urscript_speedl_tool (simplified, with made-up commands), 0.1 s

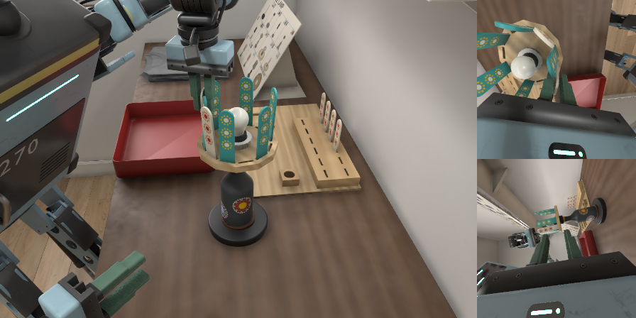R -146 466 353, 61 1 79, 0 100 -1, 30. L -69 381 673, 0 100 0, -96 0 28, 13. Base. Camera 695, 0 61 79, 100 1 0

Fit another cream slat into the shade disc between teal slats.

right: speedl(in_tool([0.000, 0.000, 0.000, 0.00, 0.00, 0.00]), a=5)
right: rq_move(186)
left: speedl(in_tool([-0.003, 0.003, -0.128, 0.00, 0.00, 0.00]), a=5)
left: rq_move(213)
set_base([0.000, 0.000, 0.00])
